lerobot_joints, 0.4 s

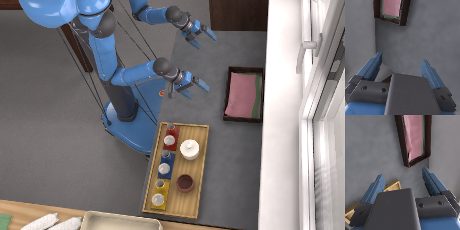R joints 9 -19 142 5 -85 -97, 420 -246 145, 62 0 -79, 79 -1 62, 92. L joints -38 -10 134 -22 -92 -59, 421 55 145, 62 -1 -79, -79 0 -62, 94. Torso joints 601. Base. Camera 645 -1162 1479, -20 50 -84, 98 16 -14
{"right_j1.pos": 8.6, "right_j2.pos": -18.9, "right_j3.pos": 141.6, "right_j4.pos": 5.3, "right_j5.pos": -85.0, "right_j6.pos": -97.0, "right_grip.pos": 97, "left_j1.pos": -38.1, "left_j2.pos": -9.6, "left_j3.pos": 134.1, "left_j4.pos": -22.1, "left_j5.pos": -92.5, "left_j6.pos": -59.4, "left_grip.pos": 100, "t1.pos": 601.5, "forward.pos": 0.0, "left.pos": 0.0, "turn_left.pos": 0.0}

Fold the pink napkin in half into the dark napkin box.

{"done": true}
